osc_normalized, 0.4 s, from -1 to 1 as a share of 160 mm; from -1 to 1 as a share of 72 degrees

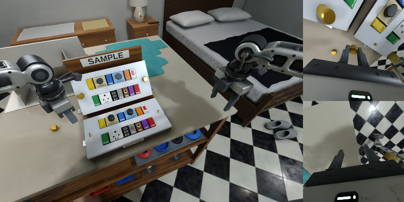R 420 -320 118, 0 0 -100, -96 -26 0, 62. L 441 240 94, 0 0 -100, -82 -57 0, 24. Base. Head -8 48. Camera 118 -11 504, 66 -9 -75, -14 -99 0

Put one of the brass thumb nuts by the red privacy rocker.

[0.000, 0.000, 0.000, 0.000, 0.000, 0.000, -0.12, -0.012, -0.673, 0.001, 0.000, 0.000, 0.000, 1.00, 0.000, 0.000, 0.000, 0.000, 0.000]
